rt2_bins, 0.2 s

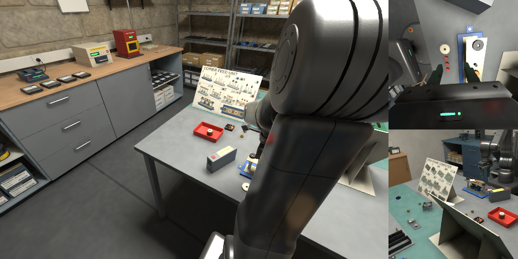R 401 60 131, 0 -1 -100, 100 0 0, 52. Base. Camera -97 47 625, 67 42 -60, 53 -85 0

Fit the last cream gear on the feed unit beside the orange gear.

0 111 139 100 128 128 128 134 128 128 128
